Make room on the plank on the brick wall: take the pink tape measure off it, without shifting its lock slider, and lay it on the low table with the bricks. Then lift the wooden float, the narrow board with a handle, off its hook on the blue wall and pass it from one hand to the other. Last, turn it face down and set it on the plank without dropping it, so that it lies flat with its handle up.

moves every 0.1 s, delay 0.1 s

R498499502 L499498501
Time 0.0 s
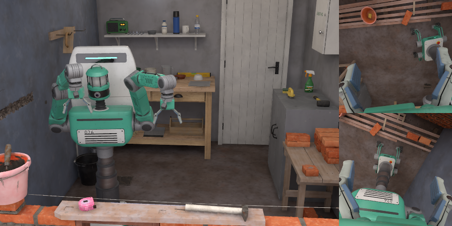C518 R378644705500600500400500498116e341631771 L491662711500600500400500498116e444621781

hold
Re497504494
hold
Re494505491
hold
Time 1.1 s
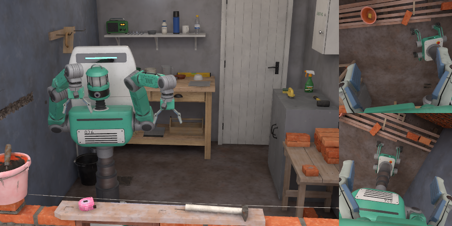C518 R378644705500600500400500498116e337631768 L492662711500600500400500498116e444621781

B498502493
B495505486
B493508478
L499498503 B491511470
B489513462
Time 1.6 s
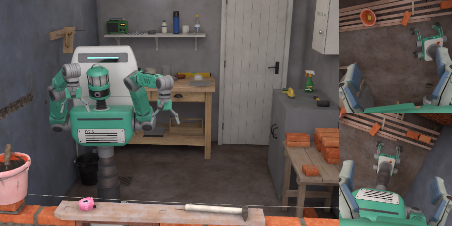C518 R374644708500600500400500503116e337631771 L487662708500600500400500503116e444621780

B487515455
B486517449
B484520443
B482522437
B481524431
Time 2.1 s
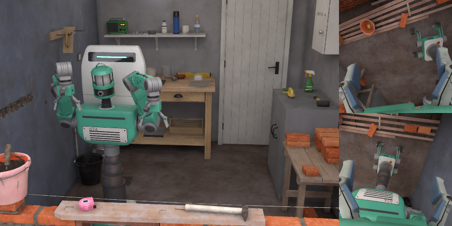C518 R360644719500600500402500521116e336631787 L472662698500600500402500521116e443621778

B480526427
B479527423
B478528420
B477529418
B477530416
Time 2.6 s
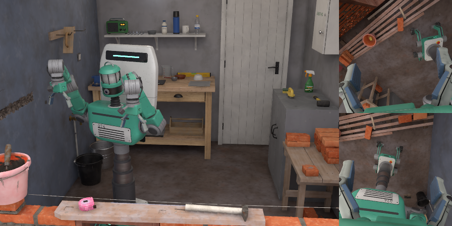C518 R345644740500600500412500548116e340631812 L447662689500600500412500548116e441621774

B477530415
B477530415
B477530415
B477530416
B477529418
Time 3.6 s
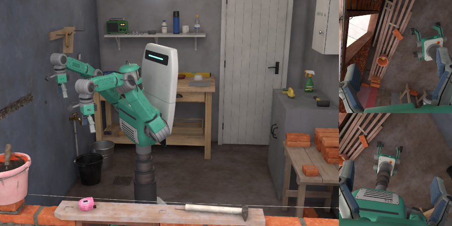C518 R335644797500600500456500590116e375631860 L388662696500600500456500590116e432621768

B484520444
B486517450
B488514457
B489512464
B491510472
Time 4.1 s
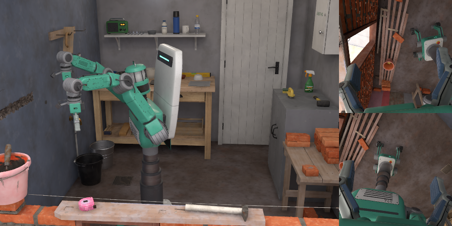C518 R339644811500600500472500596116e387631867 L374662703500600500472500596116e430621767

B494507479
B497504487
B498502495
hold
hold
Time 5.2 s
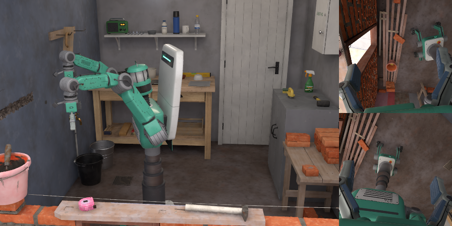C518 R340644817500600500477500597116e393631869 L370662704500600500481500598116e429621765

L501523445500526500493
L506524443500528501500e495514449
L510523444499528501497
L514522445499528501500
L517522446499528501497
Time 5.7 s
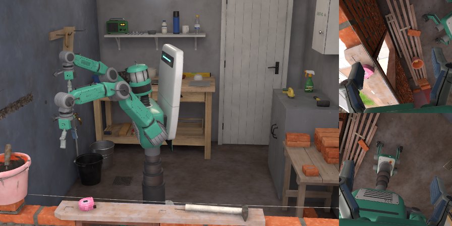C518 R340644816500600500477500597116e393631869 L371675675500600501528499596106e427626740

L522523446499528501500
L526523448499528500497
L531523450499529500500
L534523453499529500500
L538522455499528501500e515523464
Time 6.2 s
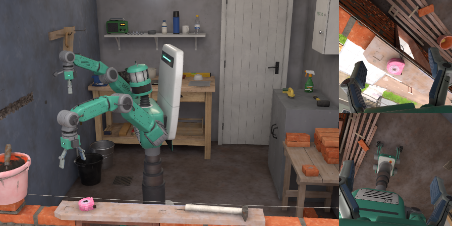C518 R340644816500600500477500597116e393631870 L383689646500600501572499569100e433635715

L539521458499527501496
L535519465499523500500
L528514474499518500500
L516506487499511500500
hold
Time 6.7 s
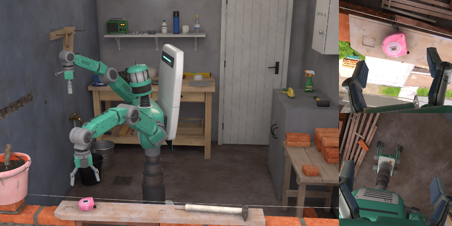C518 R340644816500600500477500597116e393631870 L401700624500600501595500531096e442645700

hold
hold
hold
hold
hold
L502497504
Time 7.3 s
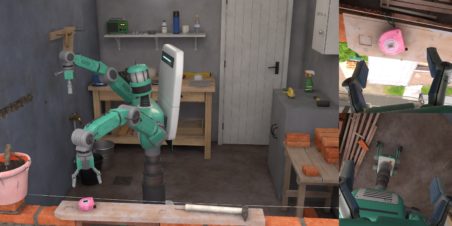C518 R340644816500600500477500597116e393631870 L402701623500600500596500528096e443645699

hold
hold
hold
hold
L499510501500500500497
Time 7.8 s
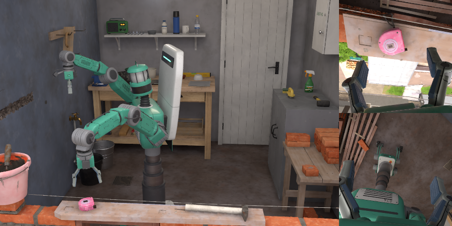C518 R340644816500600500477500597116e393631870 L402700624500600500596500528096e443644700

L496521500500499500495
L495531500
L494534499500499500500
L495532500500499500494
L497529501
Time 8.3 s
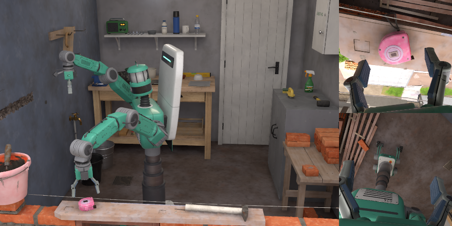C518 R340644816500600500477500597116e393631870 L399715623501600500596499529089e441648698

L499524501
L501521502
L501516502
L501512502
L501505502
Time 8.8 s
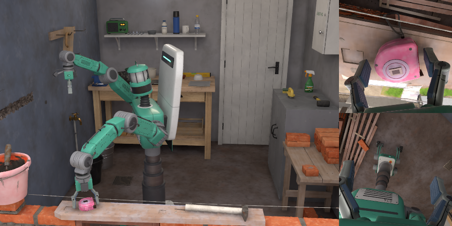C518 R340644816500600500477500597116e393631870 L398728623500600500596499530089e439653695

hold
L501497502
hold
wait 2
L501498502500499500460
L501498502500499500460
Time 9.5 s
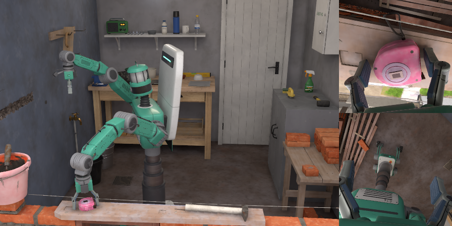C518 R340644816500600500477500597116e393631870 L398728623500600500595499530089e439653695

L501498502500500500460
hold
hold
L501498502500500500460
L502498502500500500490
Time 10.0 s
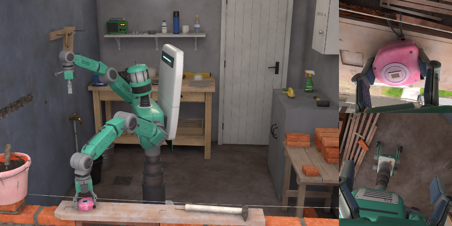C518 R340644816500600500477500597116e393631870 L398728623500600500595500530065e439653695

L502498502500500500490
L501492502500500500490
L501480502
L501466503
L502456505
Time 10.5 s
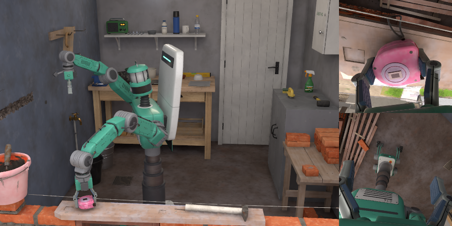C518 R340644816500600500477500597116e393631870 L398722623500600501595500530065e441651696

L504451509e500489508
L507449513
L508453516
L509461516
L506474511
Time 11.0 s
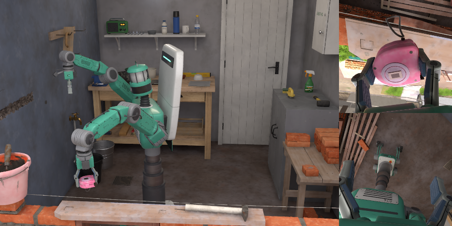C518 R340644816500600500477500597116e393631870 L401700628500600500595500530065e443642702

L503487506
hold
L501499501
hold
hold
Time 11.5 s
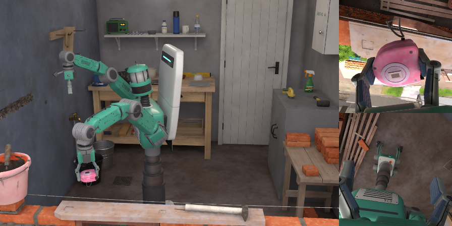C518 R340644816500600500477500597116e393631870 L402696629500600501595500530065e445639704

hold
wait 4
B499500501
B496499503
B491498508
B486498513
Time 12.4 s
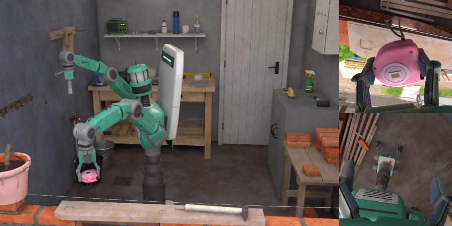C518 R341644816500600500476500597116e394631870 L404696629500600501595500531065e446639704

B480497517
B475496521
B470495526
B466494530
B461493534
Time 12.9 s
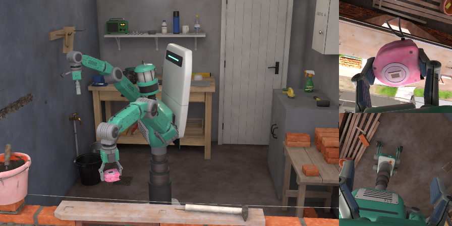C518 R355644811500600500469500595116e402631870 L432696630500600501593500538065e466639708

B457492538
B453491542
B449490545
B445490548
B442489552
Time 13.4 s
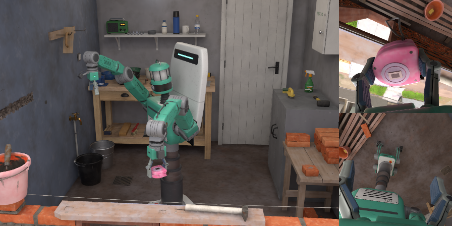C518 R382644806500600501455500589116e419631871 L486696639500600501586500551065e505638720

B439488554
B436487557
B433487559
B431486561
B429485563
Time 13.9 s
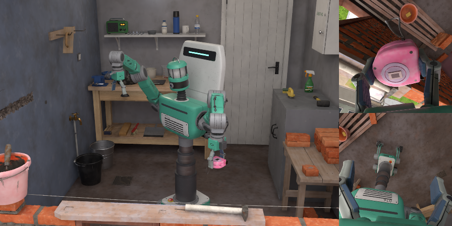C518 R421644806500600501437500578116e443631877 L557696663500600500573500568065e558638746

R500501504 B428484565
B427485565
B426485566
B425484566
B425484567
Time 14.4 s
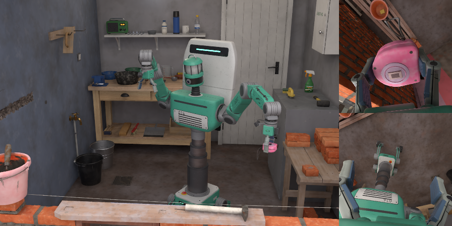C518 R465644815500600501421500561116e468630889 L631696709499600500555500584065e611638790

L498496503500500499500 B425484567
L498496503 B426485566
B427485565
B428485564
B429485562
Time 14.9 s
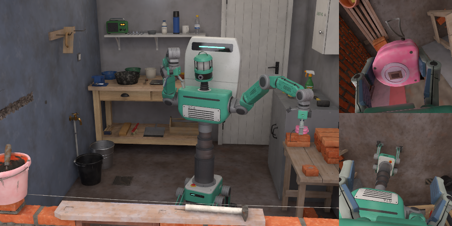C518 R505644835500600500408500540116e491630908 L692696773500600500533500594065e654638846

L498497503 B431486561
B434486559
B437487557
B439488554
B442489551
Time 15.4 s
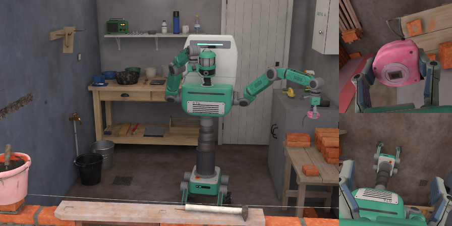C518 R536644861500600500402500519116e506630929 L732695841500600500511500599065e679638905

B446490548
B450491545
B454491541
B458492537
B462493533
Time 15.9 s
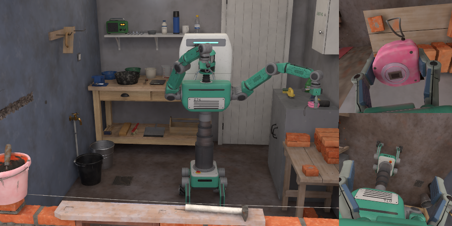C518 R556644885499600500400499502116e516631948 L752696898500600500495500600065e690638954

B466494530
B471495526
B477496521
B482497516
B486498512
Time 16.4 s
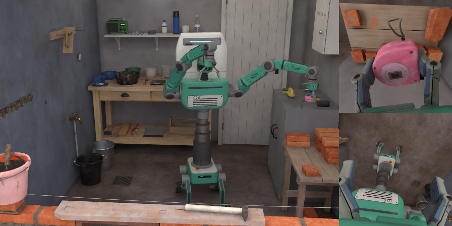C518 R565644901500600500400500492116e520631960 L759696933500600500485500599065e692639984

B491499508
R498499502
hold
hold
hold
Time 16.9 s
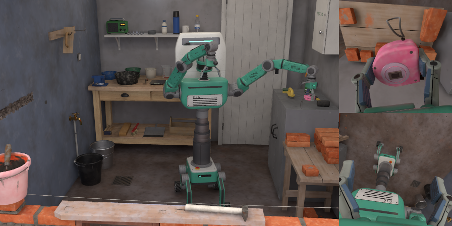C518 R567644903500600500400500490116e521631963 L761696939500600501483499599065e692639991

hold
hold
hold
hold
L498515499
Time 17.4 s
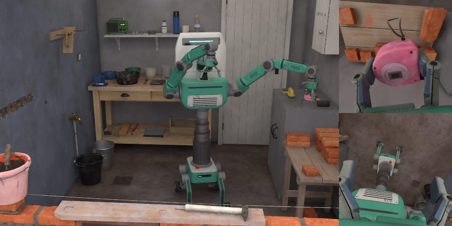C518 R567644903500600500400500490116e521631963 L761696939500600500483500599065e692639991

L497535497
L497551495
L498556494
L497559494
L497560494
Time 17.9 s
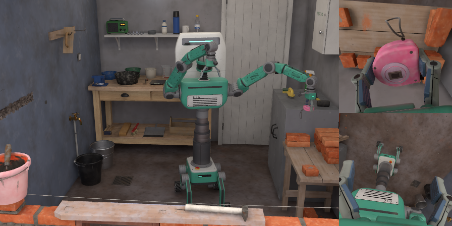C518 R567644903500600500400500490116e521631963 L760719936500600501483499599065e694643989

L497559494e510528482
L497559494
L497559494
L497559494
L498559494
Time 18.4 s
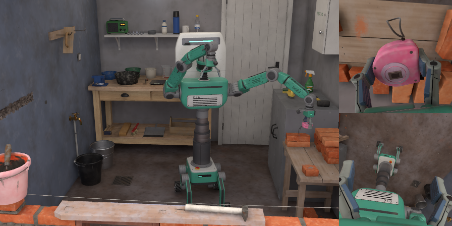C518 R567644903500600500400500490116e521631963 L759756932500600501483499599065e700660979

L497559494
L497559494
L497558494
L498555495
L498551497e501554488
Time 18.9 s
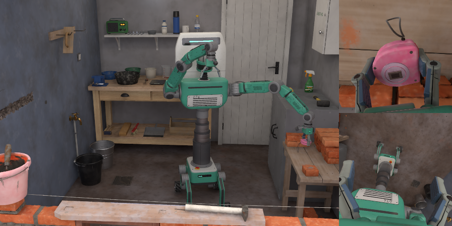C518 R567644903500600500400500490116e521631963 L758786929500600501483499599065e704679973

L498545498
L498540499
L499532500
L499524501
L498511501
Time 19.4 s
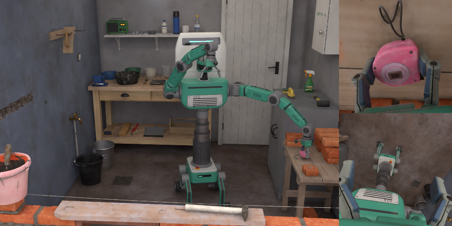C518 R567644903500600500400500490116e521631963 L758810927500600501483499599065e704705970

hold
hold
hold
hold
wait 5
L499499501
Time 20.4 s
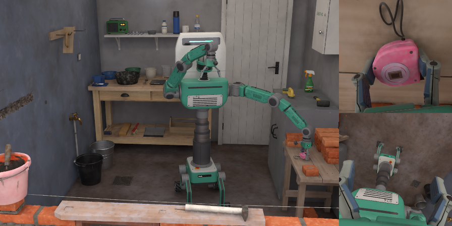C518 R567644903500600500400500490116e521631963 L758811927500600500483500599065e704706970

L499502502
L498503502
L498502501
L498502501
L498504502
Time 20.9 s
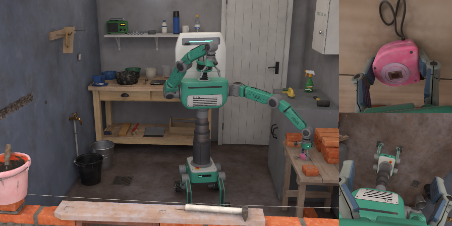C518 R567644903500600500400500490116e521631963 L758813927500600500483500599065e703708970

L498497502
hold
hold
hold
hold
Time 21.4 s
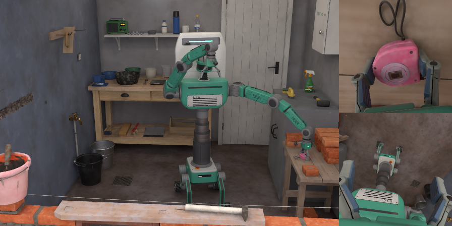C518 R567644903500600500400500490116e521631963 L758813927500600500483500599065e703708970

hold
L498498502500500500524
hold
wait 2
L499497501
hold
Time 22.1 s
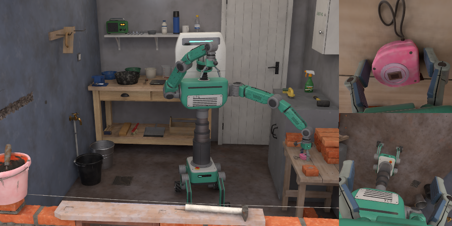C518 R567644903500600500400500490116e521631963 L758813928500600500483500599090e704708971

R492498500497499498500 L498488501
R481496495491496496500 L498472501
R468493491485493493500 L497455501
R460490488481491490500 L497444501
R457489486479490489500 L494440497499497501500
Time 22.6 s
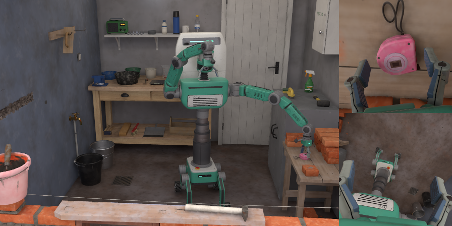C518 R561643900505599489401503485116e508623969 L758804927500600500483500599090e704698971

R458490485478491490500 L489442490498493502500
R460490485478493491500 L482445480496489504500
R463490485478495491500e448499518 L475447471494484506500
R464490486479498491500 L471449466493480507500
R465490487480501491500 L468449465492479507500e483471495
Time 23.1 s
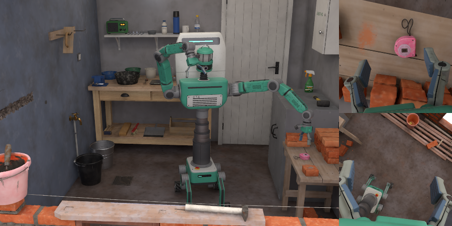C518 R540638892525585454406510468116e476616983 L751775919495600493468505594090e701674972

R466490488480504492500e462506515 L466449466492479507500
R468490489480508492500e464510511 L464448468492479508500
R469491489481511492500e470510510 L461449470492478508500
R470492489482513492500e474510507 L460449473491478508500
R471491490482515492500e475512502 L459449476491479507500
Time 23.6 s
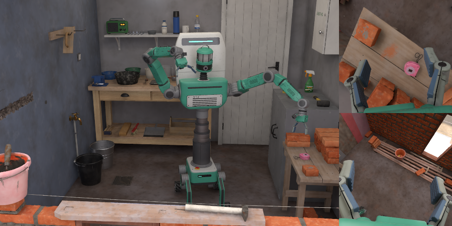C518 R521634885529556422404513475116e452621993 L731746900488596473429510570090e688651973

R471492490482516491500e478512498 L458448478492479507500
R471491490482517491500e483511498 L456448480492479508500
R470491490482517492500e488509496 L455448482492479508500
R471491490482516492500e488512490 L455449486492479507500
R471491490481516491500e486517482 L454448488491479507500
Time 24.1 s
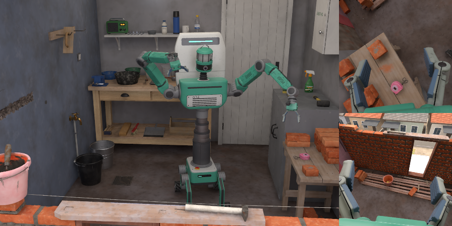C518 R507631880511528405403522495116e443626993 L710722890489589456408508540090e674635978

R472492491483515492500e487519477 L457453490492481507500
R477492493486513493500e490517478 L464461492494484506500
R485494496490509496500e495512483 L476474495496490504500
R494497499495504498500 L490488498498496502500
hold
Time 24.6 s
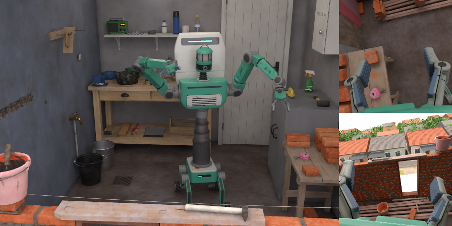C518 R495628875490501401407535510116e437634985 L690700885496582443400501508090e654622984

hold
hold
hold
hold
R500497502 L501500501
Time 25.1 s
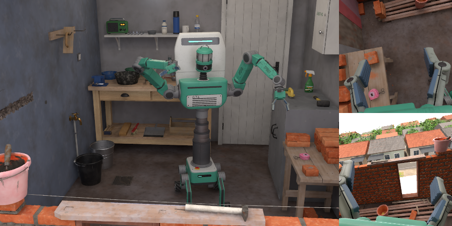C518 R495627875489500401407536510116e436634984 L690700885496582443400500508090e654622984

R500497503
hold
R500498502
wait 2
B501499497
B502497492
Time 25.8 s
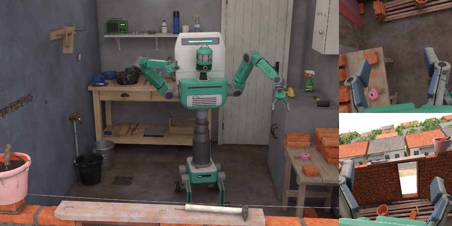C518 R495627876489500401407536510116e436634985 L690700884496582443400500508090e654622984

L500498501 B505493485
B507490478
B509487470
B510484463
B512481457
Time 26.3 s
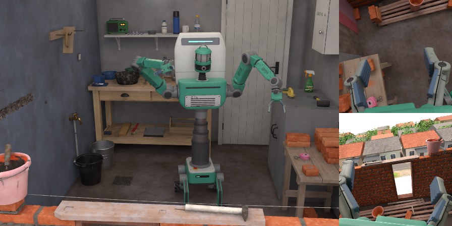C518 R479627878481500402408535518116e427634992 L675701871491582443401500516090e644622972

B514478451
B516476445
B517474440
B518472435
B520469430
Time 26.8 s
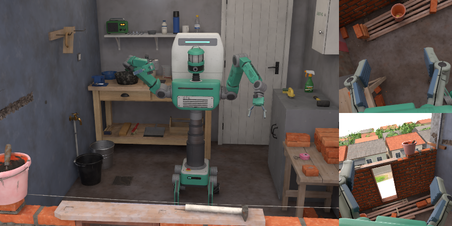C518 R443627887464500407413535533116e413634999 L635700847481582446406500533090e625622952

B521467426
B521465422
B522464419
B523463417
B523463416
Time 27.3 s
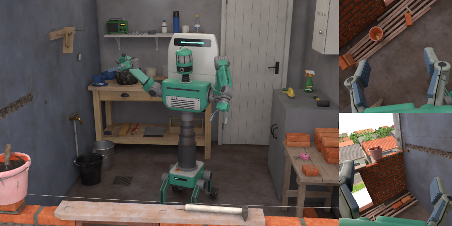C518 R386627918438500422427535558116e393634999 L557700821466582454420500560090e574622923

B523462414
B523462413
B523461414
B523462415
B523462415
